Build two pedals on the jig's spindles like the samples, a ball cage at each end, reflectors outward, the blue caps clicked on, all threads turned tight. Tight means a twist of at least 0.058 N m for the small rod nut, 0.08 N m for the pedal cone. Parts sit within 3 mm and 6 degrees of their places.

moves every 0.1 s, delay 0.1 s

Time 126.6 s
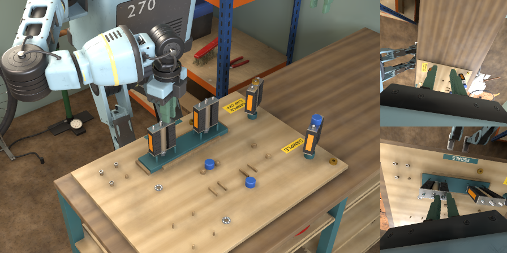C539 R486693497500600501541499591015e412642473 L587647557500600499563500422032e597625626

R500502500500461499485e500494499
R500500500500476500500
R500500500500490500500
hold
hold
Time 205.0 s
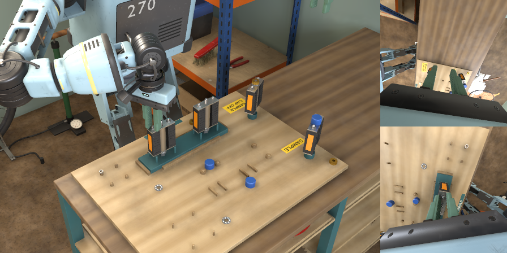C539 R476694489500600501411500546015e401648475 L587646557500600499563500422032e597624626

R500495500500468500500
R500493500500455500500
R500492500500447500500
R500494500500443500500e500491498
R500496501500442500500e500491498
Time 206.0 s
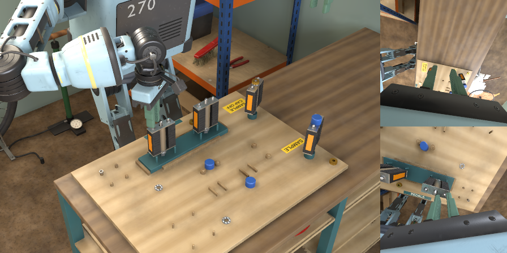C539 R476690489500600500474500404015e401643474 L587647557500600499563500422032e597624626

R500500500500442500500e500495499
R500500500500443500500
R500500500500442500500
R500500500500442500500
R500500500500442500500
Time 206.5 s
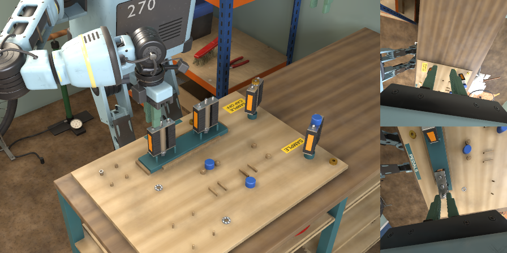C539 R476690489500600500572500431015e401641474 L587647557500600499563500422032e597624626

R500500499500443500500e499495499
R500500500500443500500
R500500500500443500500
R500502500500442500500
R500504500500442500500
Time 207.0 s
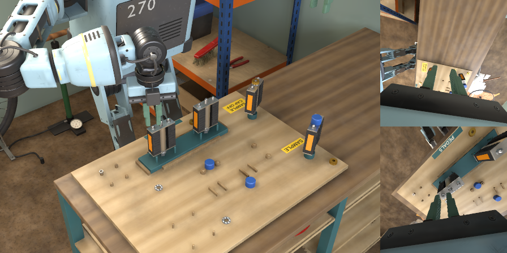C539 R476690489500600500596500528015e401640473 L587647557500600499563500422032e597625626

R500506500500442500500e499497500
R500507500500443499500e499497500
R500506499500443499500e498498500
R499505501500451500500
R500502501500462500485
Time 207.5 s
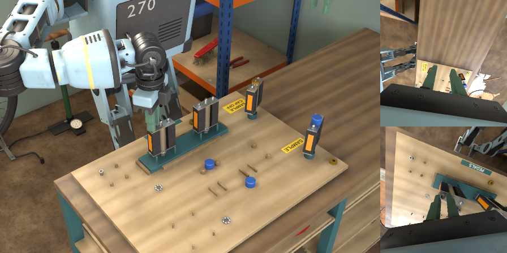C539 R476693489501600500523500597015e400639473 L587647557499600500563500422032e597625626

R500500500500477500500
R500500500500491500500
hold
R500500500500501500500
R500500500500515500500
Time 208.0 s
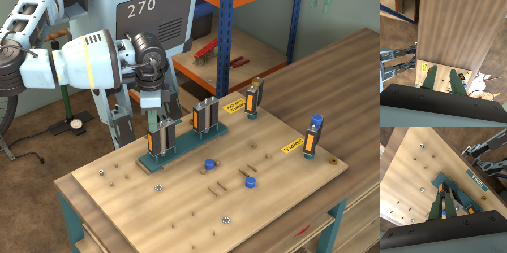C539 R476694489501600500495500600009e401639473 L587646557500600499563500422032e597624626

R500500500500533500500
R500500500500547500500
R500500500500556500500e501501500
R500500500500559500500
R500500500500560500500
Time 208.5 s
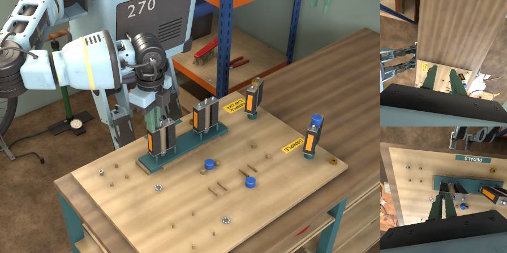C539 R476694489501600500564500577009e401640473 L587647557499600499563500422032e597625626

R500500501501559500500
R500500501501560500500
R500500501500560500500e501502500
R500500501500560501500
R500500501501560500500
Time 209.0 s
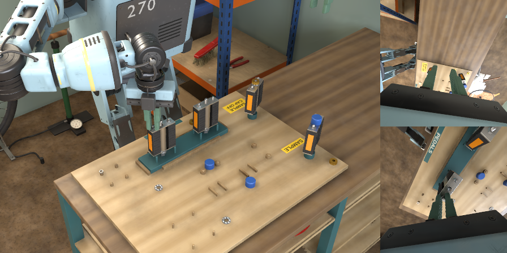C539 R476694489501600500598499478009e400642474 L587647557500600499563500422032e597625626

R500500501501560500500
R500500501500560500500e500502501
R500500500500560500500
R501500500501559500500
R500500501501560500500
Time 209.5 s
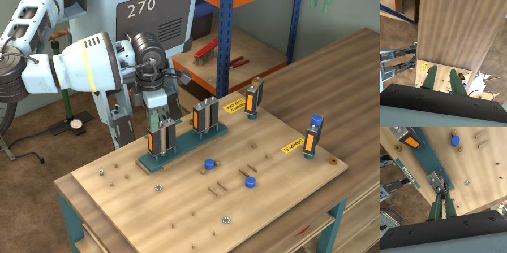C539 R476694489501600500525500403009e400644474 L587646557500600499563500422032e597624626

R500500501500560500500
R500500500500560500500e500502500
R500500500501559500500
R500500500501559500500
R500500501500560500500
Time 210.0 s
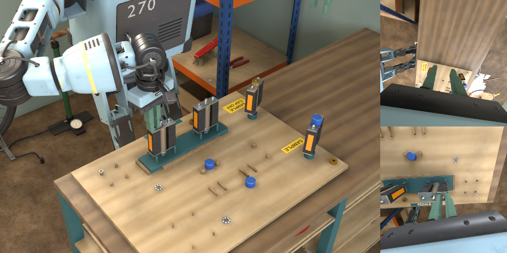C539 R476694489500600500425501434009e401646475 L587647557499600499563500422032e597625626

R500500500500560500500
R500500500500559500500e500502501
R500500500500560500500
R500500500500560500500
R500500500500560500500
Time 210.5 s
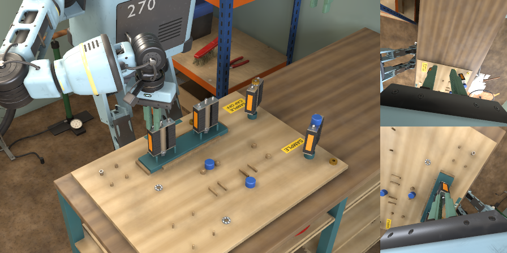C539 R476694489501600500407500536009e401649475 L587646557500600499563500422032e597624626

R500500500500552500500
R500500500500541500500e501501500
R500500500500524500500
R500500500500509500500
hold
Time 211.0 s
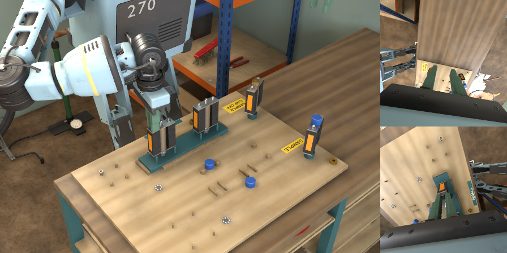C539 R476694489501600500453500588010e401651476 L587647557499600499563500422032e597625626

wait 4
R500501500
hold
hold
R500501500500500500510
R500501500500500500505
hold
hold
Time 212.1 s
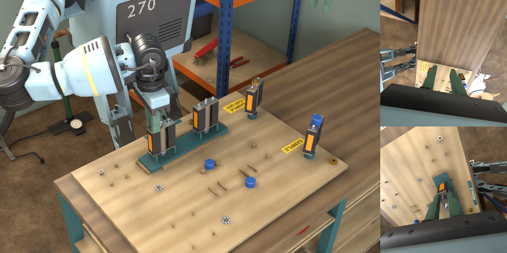C539 R476694489501600500453500588015e401651476 L587647557499600499563500422032e597625626

R500496500
R499488500
R494486498500492500507
R482493494500474500500
R472503490500459500500e468488504
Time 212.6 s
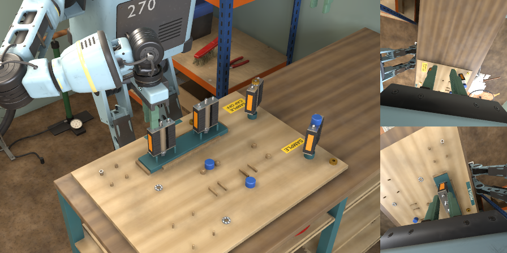C539 R475690489501600500445500584022e400649475 L587647557499600499563500422032e597625626

R467513488500452500500e462487507
R466518489500451500500
R466521489500450500500
R467521489500451500500
R467523489500451500500
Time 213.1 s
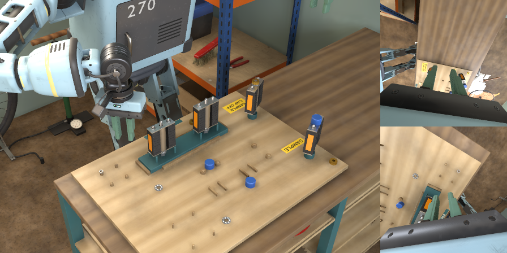C539 R457698483501600500401501511022e381644480 L587647557499600499563500422032e597625626

R468524489500452500500
R472525490500458500500
R478526493500467500500
R487521496499480500500
R494514498500491500500
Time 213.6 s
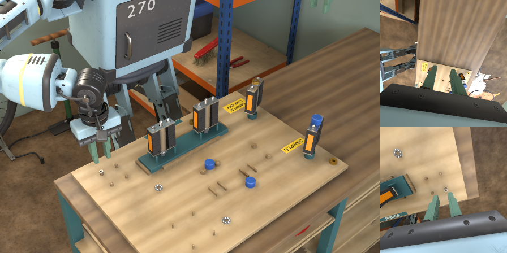C539 R443711478501600501419501442022e368642487 L587646557500600499563500422032e597625626

R499507499
hold
hold
hold
R500506500
R500512499499499500500
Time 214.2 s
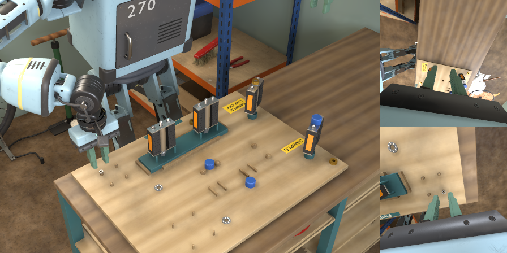C539 R442714478501600501421501439022e367642488 L587646557500600499563500422032e597625626

R500516499
R500515500
R500512501
R500508500
hold
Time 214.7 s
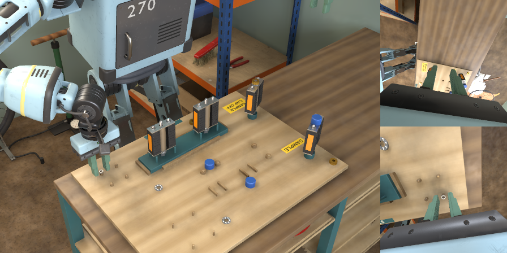C539 R442721477501600500422501438022e368645487 L587647557500600499563500422032e597625626

R500501500
R500500500500500500478
hold
hold
hold
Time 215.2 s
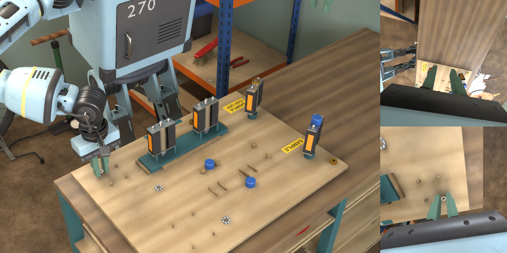C539 R442722477501600500422501438010e368645487 L587646557500600499563500422032e597625626

hold
hold
R502491501500497500500
R505481503500492500500
R514471508500476500500e507492493
R523466514500459500500
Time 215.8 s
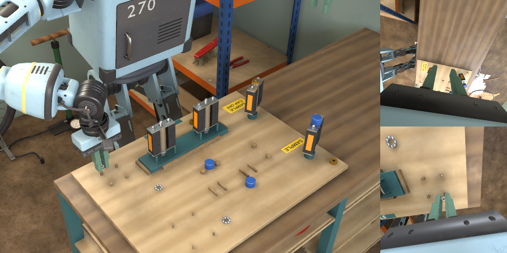C539 R444716478501600500428501431009e368644487 L587646557500600499563500422032e597625626

R529466517500449500500
R530468518500447500500
R531470518500447500500
R530471518500447500500
R530473518500446500500e535495486
